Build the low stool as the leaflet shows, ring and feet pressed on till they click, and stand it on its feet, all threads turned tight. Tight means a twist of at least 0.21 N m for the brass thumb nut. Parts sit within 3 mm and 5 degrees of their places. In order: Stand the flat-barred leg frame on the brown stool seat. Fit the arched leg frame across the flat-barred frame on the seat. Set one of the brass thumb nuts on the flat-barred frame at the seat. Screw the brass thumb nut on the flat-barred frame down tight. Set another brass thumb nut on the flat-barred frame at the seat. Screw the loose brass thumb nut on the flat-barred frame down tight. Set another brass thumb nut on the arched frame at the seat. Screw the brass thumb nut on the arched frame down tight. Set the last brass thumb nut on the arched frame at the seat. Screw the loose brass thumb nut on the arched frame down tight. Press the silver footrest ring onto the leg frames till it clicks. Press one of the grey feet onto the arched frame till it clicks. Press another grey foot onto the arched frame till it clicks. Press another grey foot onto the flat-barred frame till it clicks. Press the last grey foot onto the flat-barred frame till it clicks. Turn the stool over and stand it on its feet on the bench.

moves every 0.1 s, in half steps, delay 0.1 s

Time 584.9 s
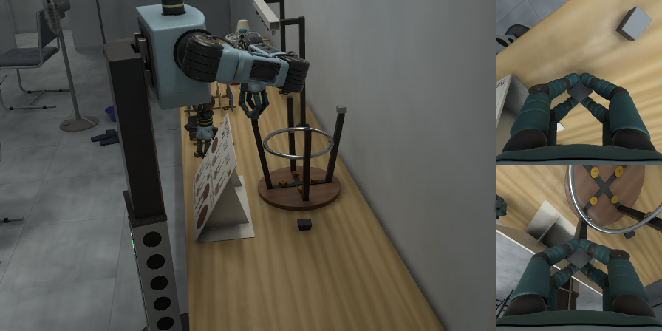C528 R496683691499600495577498437000t519495629i519506629m481507629r481495629e523627622 L447749750500600500536501593000t519508630i519492630m481494630r481508630e417625763

Ri502455439m502454439r503544450
Ri502455439m502454439r503544450
Ri502455439m502454439r503544450
R498504498i502455439m502454439r503544450
R498510498i502455439m502454439r503544450
R498514498i502455439m502454439r503544450
R498516498i502455439m502454439r503544450
R500518498i502455439m502454439r503544450
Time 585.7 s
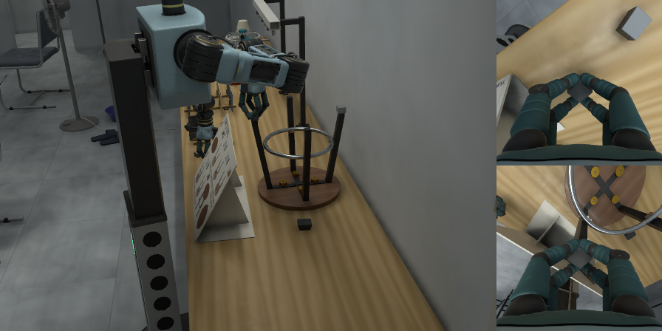C528 R496685691499600495577498437000t519495629i519506629m481507629r481495629e523628622 L447749750500600500536501593000t519508630i519492630m481494630r481508630e417625763

R500520498i502455439m502454439r503544450
R500522498i502455439m502454439r503544450
R500524498t500535469i500454446m500454446r500545446
hold
hold
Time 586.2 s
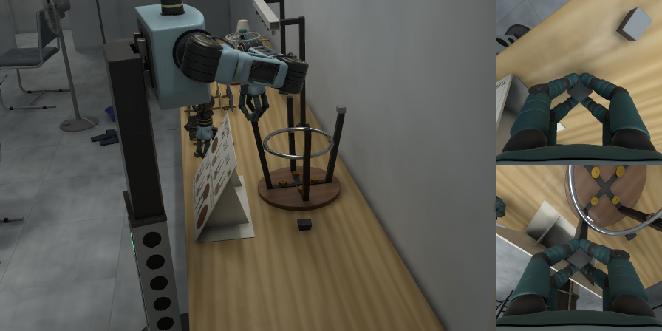C528 R496685691499600496577498437000t519495628i519506629m481507629r481495629e523628622 L447749750500600500536500593000t519508630i519492630m481494630r481508630e417625763

Rt497533471r500544447
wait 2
R500512498
R500504498t498527480i500460463m500459463r500539463
R500502498t499510495i500483491m500483491r500516491
R500502498t500499500i500501500m500501500r500499500
